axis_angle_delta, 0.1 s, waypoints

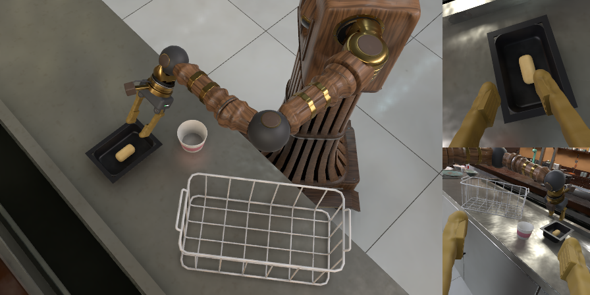R 360 -88 288, 2 100 -7, 100 -3 -8, 100. L 591 354 135, 44 43 -79, 69 -72 -1, 39. Camera 408 997 1291, -3 -45 -89, -100 -2 4

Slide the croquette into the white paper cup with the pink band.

right position: 0.0 -0.1 0.0
left position: 1.3 -0.9 -2.3; rotation: -0.79 0.61 0.01 2.3
